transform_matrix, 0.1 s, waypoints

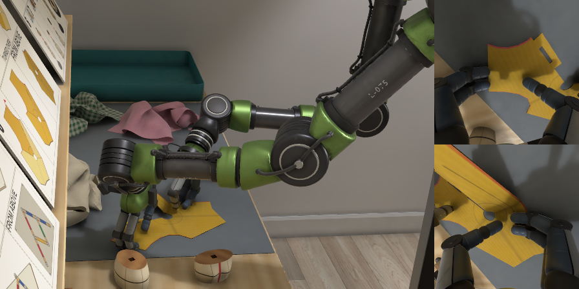R 512 -108 8, 23 24 -94, -37 -88 -31, 11, tips 0 -15 130, 12 14 130, -12 14 131. L 592 24 3, -3 -7 -100, -39 -92 7, 49, tips 0 33 129, 12 -33 131, -12 -33 131. Base. Camera 507 1333 828, -5 -91 -41, -100 2 6
right matrix: 0.902 -0.365 0.230 0.512 -0.416 -0.877 0.240 -0.108 0.114 -0.312 -0.943 0.008; gripper: 0.011; thumb: 0.000 -0.015 0.130; index: 0.012 0.014 0.130; middle: -0.012 0.014 0.131
left matrix: 0.922 -0.387 -0.025 0.592 -0.388 -0.920 -0.065 0.024 0.002 0.070 -0.998 0.003; gripper: 0.049; thumb: 0.000 0.033 0.129; index: 0.012 -0.033 0.131; middle: -0.012 -0.033 0.131
base: 0.000 0.000 0.000

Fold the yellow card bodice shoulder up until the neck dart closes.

right matrix: 0.901 -0.364 0.235 0.511 -0.418 -0.874 0.249 -0.108 0.115 -0.323 -0.939 0.003; gripper: 0.016; index: 0.012 0.014 0.131; middle: -0.012 0.024 0.135
left matrix: 0.920 -0.392 -0.012 0.592 -0.392 -0.918 -0.066 0.023 0.015 0.065 -0.998 0.017; gripper: 0.048; index: 0.012 -0.032 0.131; middle: -0.012 -0.032 0.131
